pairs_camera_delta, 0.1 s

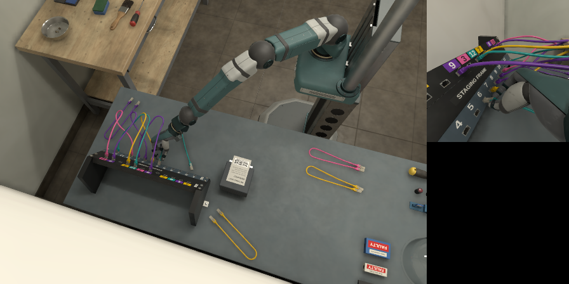R -228 65 1260, -8 89 45, -96 -19 20, 1, tips 16 36 125, 16 59 126, 7 45 64. Base. Camera 2090, -5 -38 -93

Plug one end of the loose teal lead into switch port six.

position x=+0 y=+0 z=+1 rotation rx=+1.3 ry=+0.4 rz=-0.8 grip=-1 thumb thumb_x=+1 thumb_y=+11 thumb_z=-3 index index_x=+1 index_y=-11 index_z=-3 middle middle_x=+0 middle_y=+0 middle_z=+0 | base forward=+0 left=+0 turn_left=+0.0
